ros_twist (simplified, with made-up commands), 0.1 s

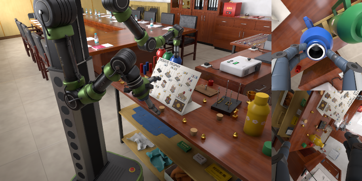R 459 -124 357, 25 76 -60, -28 65 70, 126, tips 0 -75 146, 12 74 147, -12 74 147. L 270 830 223, 0 0 -100, -30 95 0, 42, tips 0 30 144, 12 -30 146, -12 -28 146. Base. Camera 730 -830 776, -41 79 -46, 90 44 -5

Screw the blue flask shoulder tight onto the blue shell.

right_twist: {linear: {x: 0.000, y: 0.000, z: 0.000}, angular: {x: 0.00, y: 0.00, z: 0.00}}
right_gripper: {position: 0.126}
right_thumb: {thumb_x: 0.000, thumb_y: 0.000, thumb_z: 0.000}
right_index: {index_x: 0.000, index_y: 0.000, index_z: 0.000}
right_middle: {middle_x: 0.000, middle_y: 0.000, middle_z: 0.000}
left_twist: {linear: {x: -0.002, y: 0.001, z: 0.007}, angular: {x: -0.01, y: 0.00, z: 0.05}}
left_gripper: {position: 0.028}
left_thumb: {thumb_x: 0.000, thumb_y: 0.164, thumb_z: 0.062}
left_index: {index_x: 0.000, index_y: -0.128, index_z: 0.041}
left_middle: {middle_x: 0.000, middle_y: -0.122, middle_z: 0.045}
cmd_vel: {linear: {x: 0.000, y: 0.000}, angular: {z: 0.00}}
